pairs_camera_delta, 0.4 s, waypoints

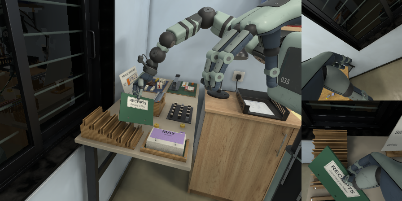R -57 -13 827, -9 95 -29, -63 17 76, 0, tips 13 34 104, 17 46 105, 3 45 104, -11 44 102. L 126 -28 265, -8 91 40, 99 1 17, 81, tips 13 10 103, 18 -89 104, 3 -89 105, -11 -90 102. Base. Camera 1315, 8 -91 -40

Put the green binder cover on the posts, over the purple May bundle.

R: position x=+50 y=+23 z=+14 rotation rx=-13.9 ry=+10.0 rz=-3.2 grip=+1 thumb thumb_x=+1 thumb_y=+16 thumb_z=-6 index index_x=-1 index_y=-11 index_z=-4 middle middle_x=+1 middle_y=-3 middle_z=-1 ring ring_x=+1 ring_y=-2 ring_z=-1 | L: rotation rx=+0.0 ry=+0.0 rz=+0.1 | base forward=+0 left=+0 turn_left=+0.0
